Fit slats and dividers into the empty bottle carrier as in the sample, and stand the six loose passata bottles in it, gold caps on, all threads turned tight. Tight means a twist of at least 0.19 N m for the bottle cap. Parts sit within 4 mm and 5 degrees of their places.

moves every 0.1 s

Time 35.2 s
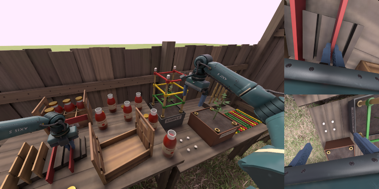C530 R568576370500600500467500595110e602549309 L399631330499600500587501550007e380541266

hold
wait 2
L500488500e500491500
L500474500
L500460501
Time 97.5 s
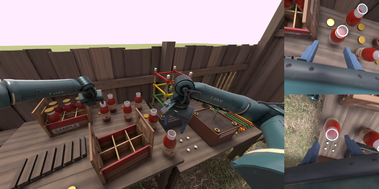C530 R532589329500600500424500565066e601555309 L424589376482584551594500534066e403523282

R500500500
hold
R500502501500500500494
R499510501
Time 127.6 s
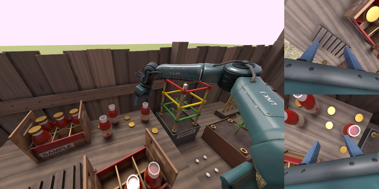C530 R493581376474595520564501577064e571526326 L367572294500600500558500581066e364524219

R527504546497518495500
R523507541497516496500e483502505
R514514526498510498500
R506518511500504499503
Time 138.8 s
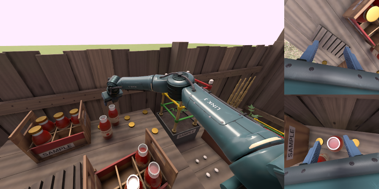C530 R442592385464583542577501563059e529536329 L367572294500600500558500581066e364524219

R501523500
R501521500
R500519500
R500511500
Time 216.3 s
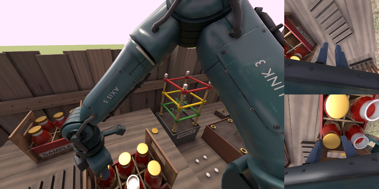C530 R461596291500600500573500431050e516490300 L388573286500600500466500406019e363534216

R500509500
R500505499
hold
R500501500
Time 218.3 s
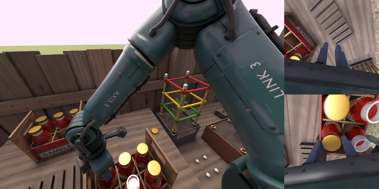C530 R462598291499600500573501431051e515490300 L388573286500600500466500406019e363534216

R500490500
R500478500
R500465501
R500460500
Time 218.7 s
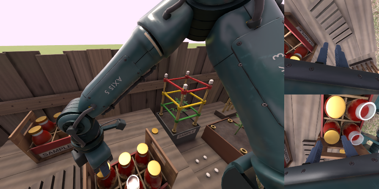C530 R462587291499600500573501431051e520487299 L388573286500600500466500406019e363534216

R500465500
R500476500
R499488500
R499496500
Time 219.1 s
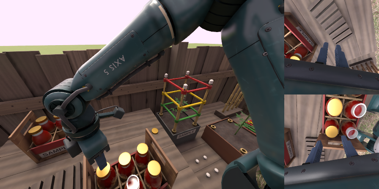C530 R462578291499600500573501431051e526484298 L388573286500600500466500406019e363534216

hold
hold
hold
B496505500
B488512501
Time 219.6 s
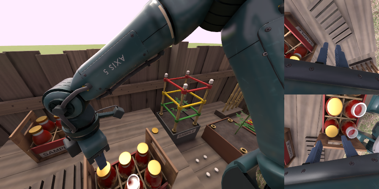C530 R462578291499600500573500431051e526484298 L388573285499600500466499406019e363534216

B480521501
B474527501
B471530502
B471529502
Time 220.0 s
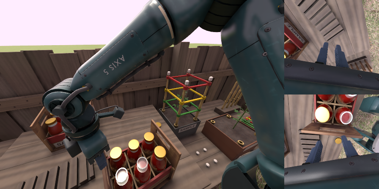C530 R462578291500600500573501431051e527484300 L389573286500600500466500406019e364534218

B474527502
B479521501
B487513501
B495505500
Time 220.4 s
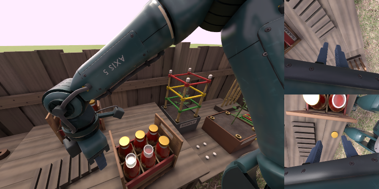C530 R462578291500600501573501431051e526484298 L389573286500600500466500406019e363534217

hold
hold
hold
R500500499
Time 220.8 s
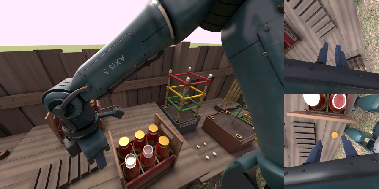C530 R462578291500600500573501431051e526484298 L389573286500600500466500406019e363534216

hold
hold
R496500496500493500503
R492500491500485500507
R487500486500477500500
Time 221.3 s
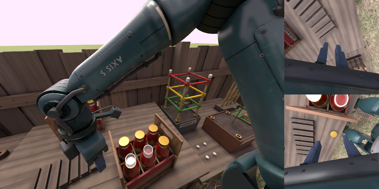C530 R460578289500600500580501440058e524485298 L388573286500600500466500406019e362534216

R483500483500471500505
R481500481500468500500
R482501480500468500504
R483501481500467500500
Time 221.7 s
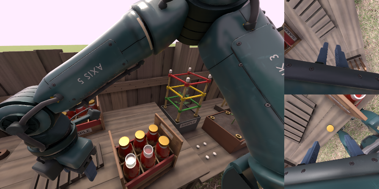C530 R453578281500600500598500481067e517489300 L389573286500600500466500406019e363534216

R484503483500467500500
R488510487500467500500
R492516492500467500500
R496522496499467501500
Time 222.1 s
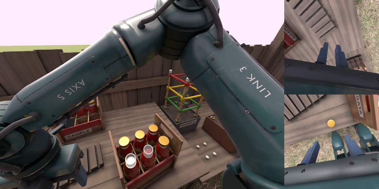C530 R448582276500600501595500530067e510496302 L389573286500600500466500406019e363534216

R499525499499468501500
R501527500500468500500
R501527500501467500500
R500526499500467500500
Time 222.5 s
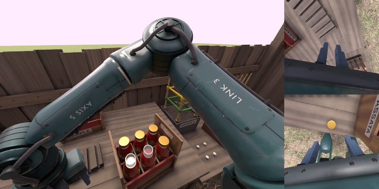C530 R447593275500600500570500571067e507505307 L389573286500600500466500406019e363534216

R500526500500467500500
R500527500500467500500
R500527500500467500500
R500526500500467500500
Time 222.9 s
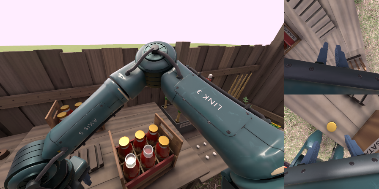C530 R447605275500600500528500596067e503514310 L388573286500600500466500406019e363534216

R500526500500468500500
R500527500500467500500
R500527500500467501500
R500525500500468501500e498526507
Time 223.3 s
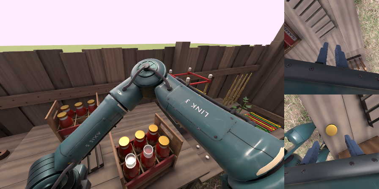C530 R447616275500600500479500598067e500524312 L388573286500600500466500406019e363534216

R500523500500470500500e499527507
R501519500500476500500e500526506
R500513500500484500500e501522505
R500506500500492500500e501513503
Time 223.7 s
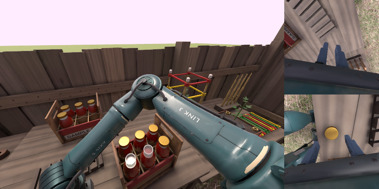C530 R447624275500600500446500584067e500535315 L388573285500600500466500406019e363534216

R500502500e500506501
hold
hold
R500510500500500500497
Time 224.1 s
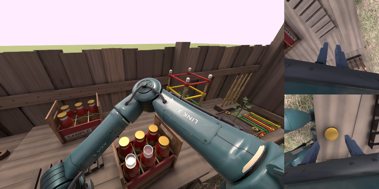C530 R447625275500600500444500583067e501536315 L388574286500600500466500406019e363534216

R501520500500500500495e498519500
R501526499e500528502
R500526499e501531501
R500523500e503530501
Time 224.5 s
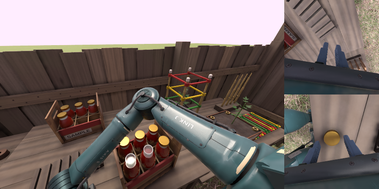C530 R447635275500600500444500583062e500546316 L388573285500600500466500406019e363534216

R500517500e506526502
R500509500e504515501
hold
R500500500
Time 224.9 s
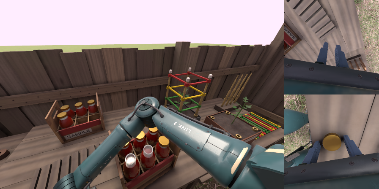C530 R448640275500600500444500583062e502554316 L389573286500600500466500406019e363534216

R500500500500500500460
R500500500500500500460
R500500500500500500460
R500500500500500500460
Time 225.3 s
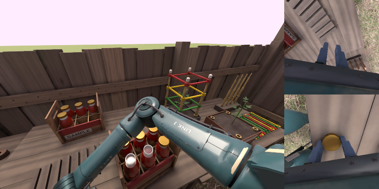C530 R448640275500600500444500583045e502554316 L388573286500600500466500406019e363534216

R500500500500500500490
R500500500500500500490
R500500500500500500490
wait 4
R500490500500497500500
R500478500500492500500
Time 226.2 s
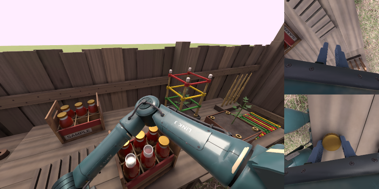C530 R447637275500600500441499581045e502553316 L389573285500600500466500406019e363534216

R500465500500483500500
R500457500500475500500
R500452500500471500500
R500450500500470500500
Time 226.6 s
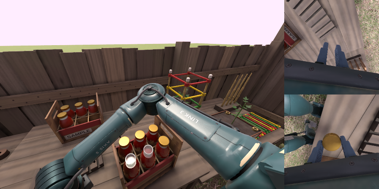C530 R448618275499600500416499554045e504542318 L388573286500600500466500406019e363534216

R500450500500469500500
R500451500500469499500
R499450501500469499500
R500451501500470500500
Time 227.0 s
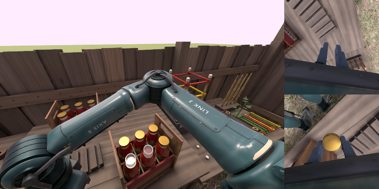C530 R448596275499600500401499511045e507531319 L389573286500600500466500406019e363534216

R503455503500469500500
R508461507500469500500
R515469512500469500500
R521478517500470500500
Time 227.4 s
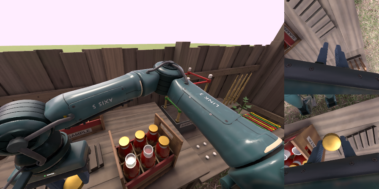C530 R452580279498600500406499465045e513525321 L389573286500600500466500406019e363534216

R528487524500469499500
R534494528500469499500
R538498531500469500500
R539500532500469500500
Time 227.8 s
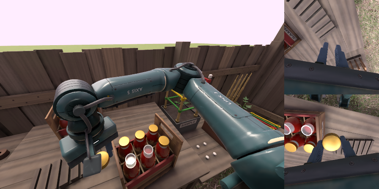C530 R467578291498600500431499427045e530528328 L388573286500600500466500406019e363534216

R538500531500470500500
R534502528501473499500
R523508519501482499500
R511513509500491500500
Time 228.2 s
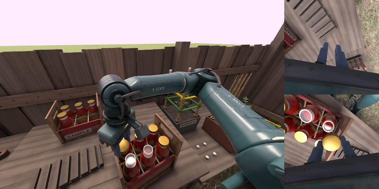C530 R479580301499600500458500409045e548533331 L388573285500600500466500406019e362534216

R503510503
R501504500500499500500
hold
hold
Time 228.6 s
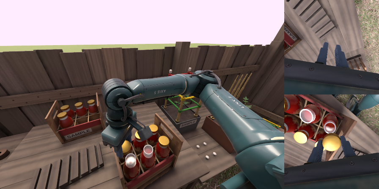C530 R480582301499600500460500408045e549535331 L388573286500600500466500406019e363534216

R507503497e505497499
R513508494500500499500
R512516495
R507523497
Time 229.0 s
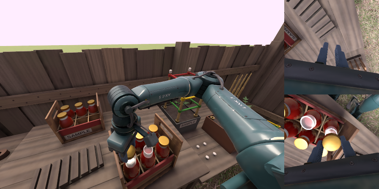C530 R484587300499600500460500408045e552535331 L388573286500600500466500406019e362534216

R503525499
R501523499
R500517499
R500512500
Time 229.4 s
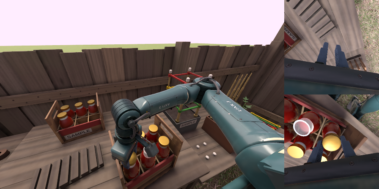C530 R485596299499600500460500408045e553541331 L388573286500600500466500406019e363534216

R500509500
R500508500
R500504500
hold
hold
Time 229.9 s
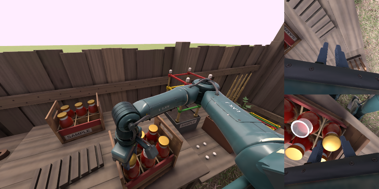C530 R485597299499600500460500408045e553542332 L388573286500600500466500406019e362534216

R500504500500514500500
R500504500500529500500
R500504500500542500500
R500504500500551500500
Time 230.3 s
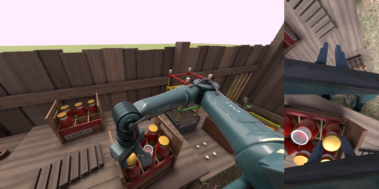C530 R485597299499600500430500429045e553543332 L388573286500600500466500406019e362534216

R500505500501555500500e498500500
R500505501501556500500e499499500
R500505501500556500500e500500500
R500505501500557500500e497501499
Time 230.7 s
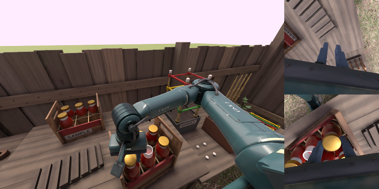C530 R484598299499600501400499502045e552542332 L388574286500600500466500406019e362534216

R500505501500556500500
R500505501500556500500
R500505501500557500500
R500505501501556500500
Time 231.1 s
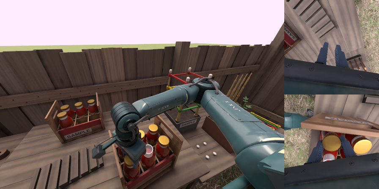C530 R484597299500600501433499575045e552541332 L388573286500600500466500406019e363534216

R500505501501556499500
R500505501500556500500
R500505501500557500500e500500500
R500505501501557500500e499499500
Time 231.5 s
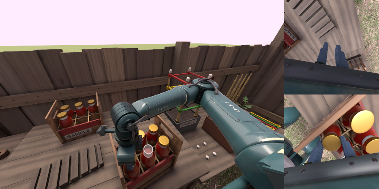C530 R484598299501600501509499600045e552542332 L388573286500600500466500406019e362534216

R500505501501556499500e498501500
R500505501500556499500e499502500
R500505501500556500500e502499500
R501505501501555500500e502500500
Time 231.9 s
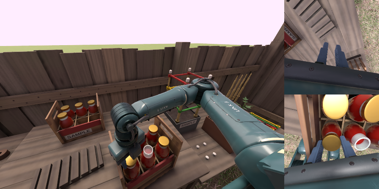C530 R484598300501600500579500561045e552541332 L388573286500600500466500406019e362534216

R500505501501548499500
R500504501500536499500
R501503500500521500500
R501501500500508500510
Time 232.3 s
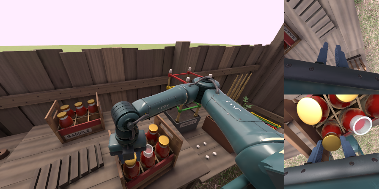C530 R484597300500600500599500513045e552541331 L388573286500600500466500406019e362533216

R500500501500502499506
hold
R499500500
hold
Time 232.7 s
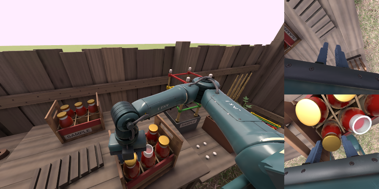C530 R485597300501600500599499511051e552541331 L389573286500600500466500406019e363533216

hold
R500490500
R500482500
R500486500
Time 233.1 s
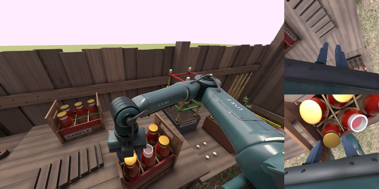C530 R485593299501600500599499511051e552538331 L388573286500600500466500406019e363533216

R500496500500500500469
hold
hold
R500500500
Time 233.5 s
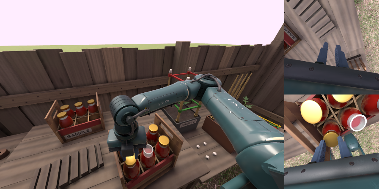C530 R485592299501600500599499511027e552538331 L388573286500600500466500406019e363533216

hold
hold
R500501500
R500506500
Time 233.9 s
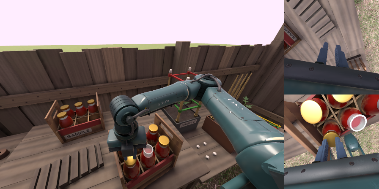C530 R485593300501600500599499511020e552538331 L388573286500600500466500406019e363533216

R500511499501500501500
R500514499
R500516499500502500500
R500517499499510499500
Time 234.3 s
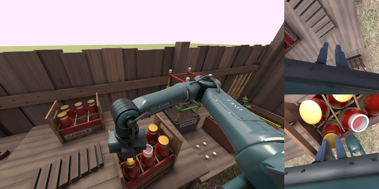C530 R484595300499600502600501508020e552539332 L388573286500600500466500406019e362534217

R500517500499520499500
R501517500499531499500
R501517499499538500500
R500517499499536500500
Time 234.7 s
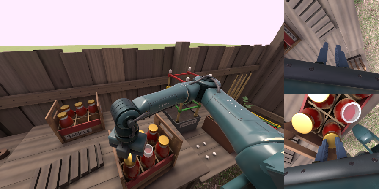C530 R484594300499600501593501464020e552539332 L388573286500600500466500406019e362534217

R500517499499528499500
R500517499499517499500
hold
hold
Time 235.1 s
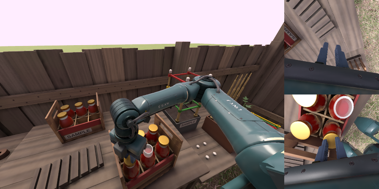C530 R484594300499600501585501448020e552539332 L388573286500600500466500406019e362534217

R501511500
R500505500
R500500499
R499496499500501500531
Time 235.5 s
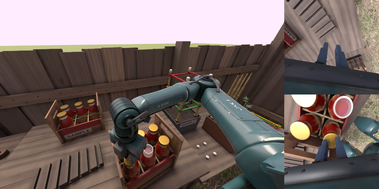C530 R484594299500600500585500447021e552539331 L388573285500600500466500406019e363533216

R499496499
hold
hold
hold
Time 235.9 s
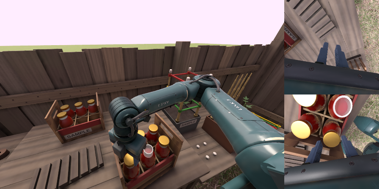C530 R484593299500600501584500446051e551539331 L388573286500600500466500406019e363533216

hold
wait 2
R500505500
R500509500
R500510500
